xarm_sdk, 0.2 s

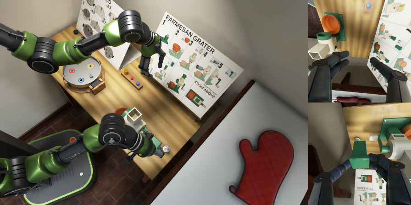R 580 -273 216, 46 7 -88, -40 91 -13, 38, tips 0 -27 144, 12 28 146, -12 28 146. L 687 -1 295, 9 -30 -95, 92 39 -3, 49, tips 0 33 145, 12 -32 146, -12 -32 146. Camera 442 -413 961, 25 37 -90, 92 -38 10
right.set_servo_cartesian([580.3, -273.1, 216.3, -171.4, 26.7, -152.4])
right.set_gripper_position(256)
right.move_thumb(0.0, -27.3, 144.0)
right.move_index(11.5, 27.6, 145.9)
right.move_middle(-11.5, 28.0, 146.2)
left.set_servo_cartesian([686.8, -0.8, 295.1, -178.1, 18.0, 113.4])
left.set_gripper_position(327)
left.move_thumb(0.0, 33.4, 145.3)
left.move_index(11.5, -32.3, 146.5)
left.move_middle(-11.5, -32.2, 146.3)

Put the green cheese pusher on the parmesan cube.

right.set_servo_cartesian([571.1, -243.3, 278.7, -169.4, 28.5, -153.0])
right.set_gripper_position(158)
right.move_thumb(0.0, -6.2, 137.0)
right.move_index(11.5, 9.2, 140.9)
right.move_middle(-11.5, 10.2, 141.6)
left.set_servo_cartesian([687.2, -0.9, 295.0, -178.1, 18.0, 113.4])
left.set_gripper_position(328)
left.move_thumb(0.0, 33.5, 145.2)
left.move_index(11.5, -32.4, 146.4)
left.move_middle(-11.5, -32.5, 146.2)
